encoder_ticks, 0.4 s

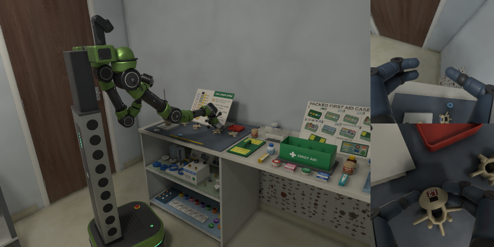R joints -5 40 50 33 -61 80, 807 -133 820, 48 -15 -87, -11 -99 11, 37, tips 0 -27 129, 12 24 130, -12 29 131. L joints 0 11 139 -53 -88 152, 446 422 1128, -7 81 -59, 92 28 28, 42, tips 0 30 130, 12 -28 130, -12 -29 131. Torso joints 583. Base. Camera -383 -1523 1507, 50 80 -32, 83 -55 -6
1993,2504,2613,2427,1352,2954,37,0,-27,129,12,24,130,-12,29,131,2051,2173,3628,1447,1048,3782,42,0,30,130,12,-28,130,-12,-29,131,583,0,0,2048

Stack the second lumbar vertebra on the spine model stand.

1993,2501,2628,2423,1341,2963,22,0,-24,129,12,23,130,-12,23,129,2051,2173,3629,1447,1048,3782,42,0,30,130,12,-29,130,-12,-29,131,583,0,0,2048
